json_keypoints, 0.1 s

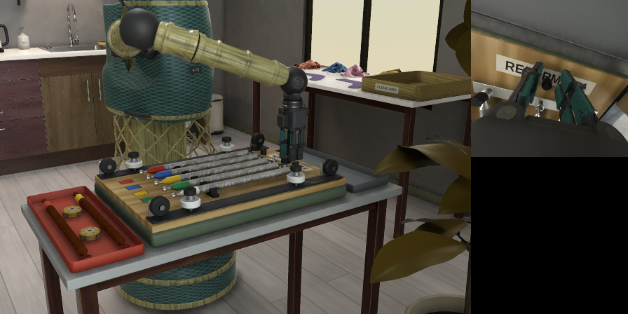R 761 -19 88, 0 0 -100, 99 -11 0, 34. Base. Camera 1875 -1136 556, -75 60 -29, 62 78 -1
{"arm": {"points": [761.4, -19.3, 208.2, 734.0, -16.6, 88.3, 787.9, -22.4, 88.1]}, "base": [0.0, 0.0, 0.000]}

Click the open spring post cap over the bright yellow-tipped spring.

{"arm": {"points": [761.3, -19.6, 199.9, 734.2, -16.9, 79.9, 788.1, -22.6, 79.9]}}
